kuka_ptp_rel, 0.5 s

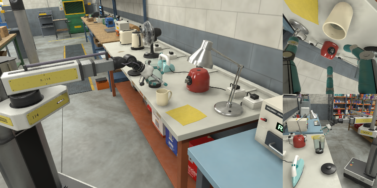R joints -50 49 88 -4 -40 -85, 552 578 1072, 53 56 -64, -72 69 0, 111, tips 0 -92 142, 43 25 147, -43 25 147. Torso joints 750. Camera 1034 -578 1590, -43 79 -44, 89 44 -7

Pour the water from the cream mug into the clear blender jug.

PTP_REL {A1 -0.64, A2 1.0, A3 1.0, A4 -0.32, A5 -0.17, A6 0.51}
GRIP(111.3)
